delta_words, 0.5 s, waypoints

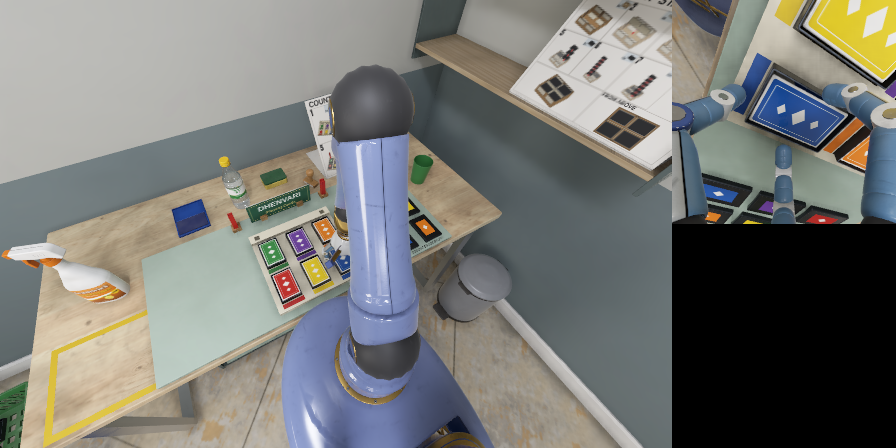R 31 726 399, -1 100 1, -48 -1 88, 76, tips 0 -46 147, 40 23 146, -40 22 147. Base. Camera 780, 0 81 59, 100 0 0

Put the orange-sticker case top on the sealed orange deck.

R right 171 up 9 away 76 cw 2 open 17t500492500i507504500m493505500
